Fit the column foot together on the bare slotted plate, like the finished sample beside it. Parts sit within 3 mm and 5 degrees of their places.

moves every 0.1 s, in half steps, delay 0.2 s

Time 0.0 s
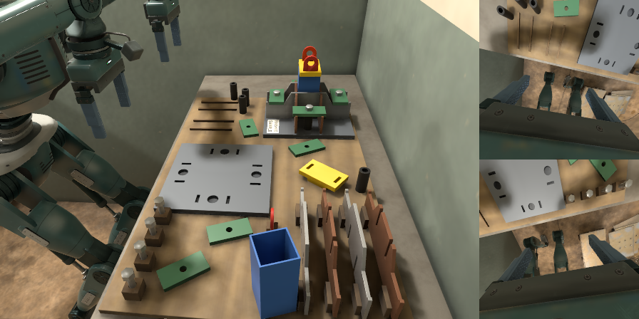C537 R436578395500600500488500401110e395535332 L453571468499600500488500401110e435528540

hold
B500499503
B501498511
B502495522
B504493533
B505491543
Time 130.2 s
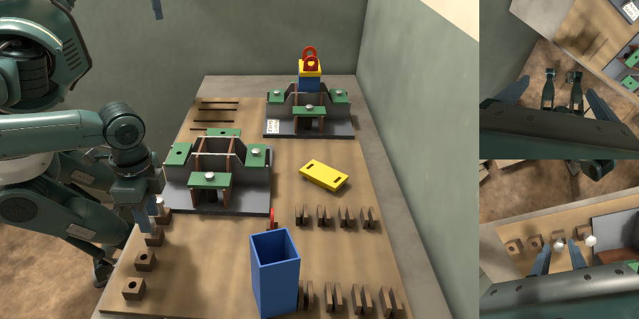C537 R451619363500600500510501599025e387545330 L439556507499600500526500403110e396521566

R500500500
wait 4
R500484500
R500462502
R502430510500496500500
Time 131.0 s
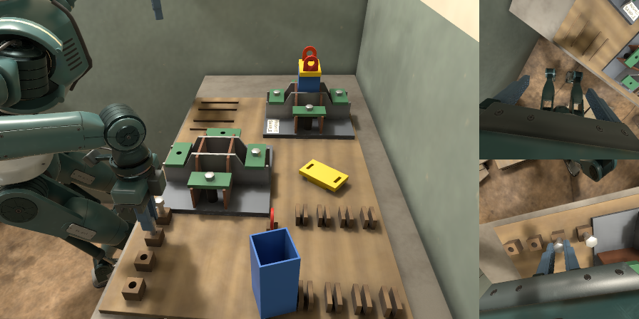C537 R451619363500600500510501599018e387545330 L439556507499600500526500403110e396521566

R509404525500488500500e510510498
R527392560500474500500e558520496
R544396593500462500500e617526502
R553418615500452502500e657532516
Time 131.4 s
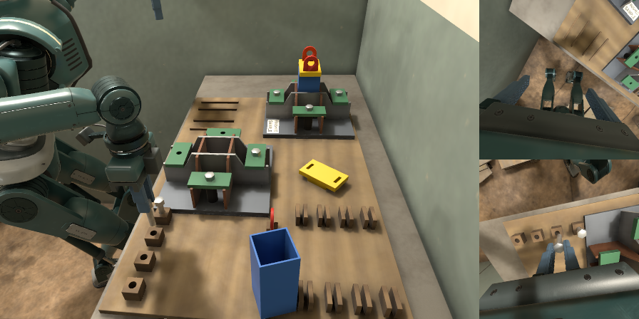C537 R452605366500600499507501600018e386545330 L439556507499600500526500403110e396521566

R558444627500448500500
R560472630500446500500
R560492630500446500500
R560500630502446500500
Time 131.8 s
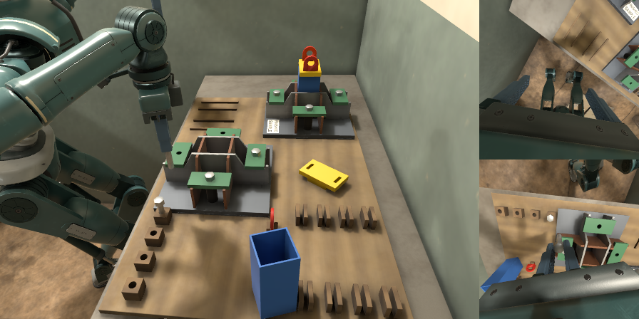C537 R465586392500600499469501595018e425553337 L439556507499600500526501403110e396521566

R558500631502446500500e619516599
R555500625502448500500e597488598
R551500614502454498500e572466589 Le500498500
R538502582502466498500e544470562
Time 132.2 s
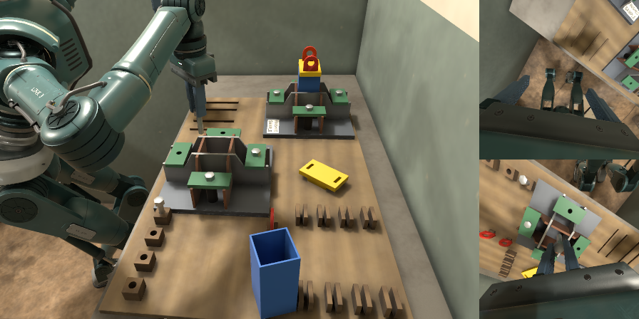C537 R477586420499600500435500576018e452556358 L439556507499600500526501403110e396520566

R524508546502480498500
R512532518
R503556505
R500556500
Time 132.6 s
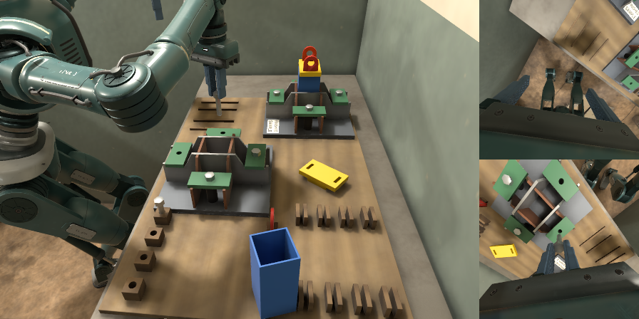C537 R484587434500600500420501560018e458552367 L439556507499600500526500403110e396521566

R500540500
R500522500
R500510500
hold
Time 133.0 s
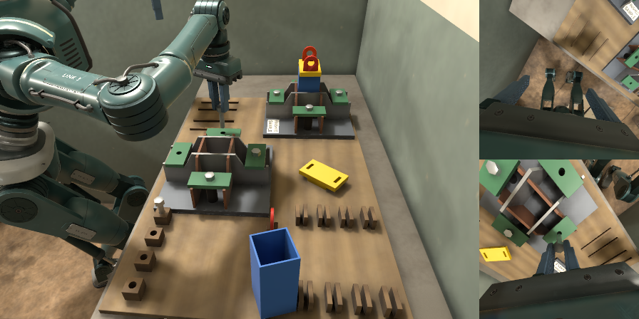C537 R485598435501600500420501560018e458557366 L439556507499600500526500403110e396521566

R500500498
hold
hold
hold
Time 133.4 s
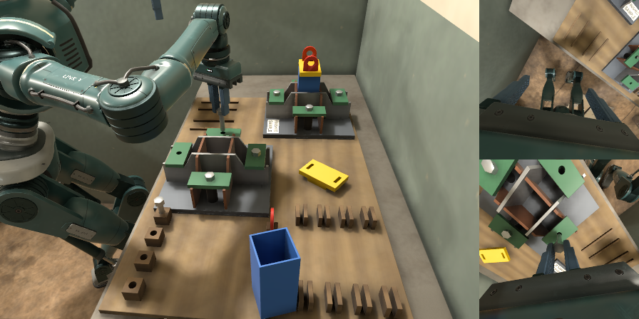C537 R485599435501600500420501560018e458557366 L439556507499600500526500403110e396521566

R500502500
R500504500498500500500
R500508500
R500508500
R500510500
